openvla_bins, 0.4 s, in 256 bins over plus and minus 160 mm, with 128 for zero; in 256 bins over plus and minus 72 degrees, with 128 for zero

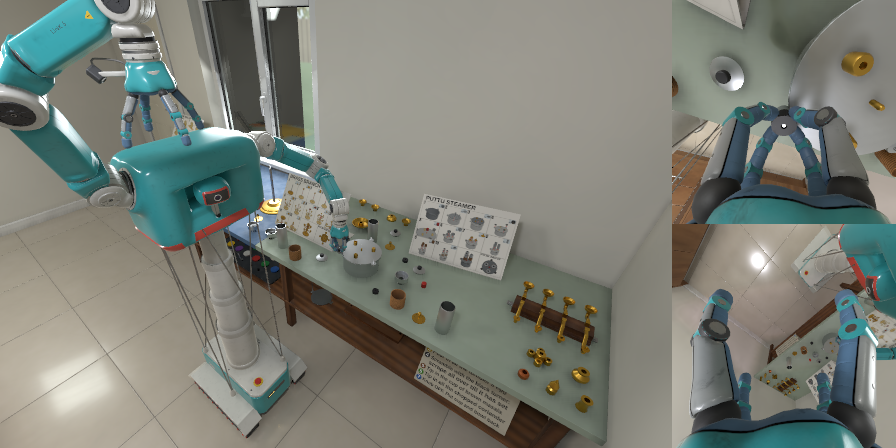R -334 -180 610, 0 83 55, 61 -44 66, 126, tips 0 -73 123, 72 0 123, 0 72 123, -72 0 123. L 17 107 1402, 1 83 55, 85 -30 43, 20, tips 0 16 123, 17 0 123, 0 -17 123, -17 0 123. Base. Camera 970, 0 -84 -55

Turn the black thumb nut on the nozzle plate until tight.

128 128 128 128 128 128 255 128 128 128 128 128 128 128 128 128 128 128 128 128 128 128 129 201 175 9 128 129 128 129 128 129 128 127 129 126 128 129 128 128 128
